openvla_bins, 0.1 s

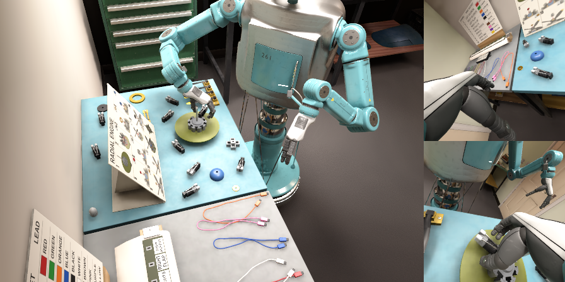R -40 -123 1353, 3 62 78, 93 28 -25, 52, tips 15 13 124, 21 80 125, 4 81 125. L 276 28 1125, -2 69 72, 48 -63 61, 96, tips 15 12 123, 21 -106 124, 4 -106 125. Base. Camera 962, 2 -69 -72

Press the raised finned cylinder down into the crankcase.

128 123 122 128 128 128 140 128 128 128 128 128 128 128 128 128 128 128 128 128 128 128 255 128 128 128 128 128 128 128 128 128 128 128 128
